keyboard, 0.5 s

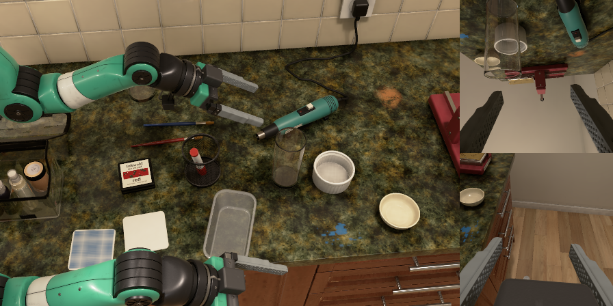R 82 784 274, 84 54 7, 9 0 -100, 80. L 47 785 672, 84 54 7, -9 0 100, 80. Base. Camera 1896, 0 82 57, 100 0 0

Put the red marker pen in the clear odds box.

B 8 -2 0.0
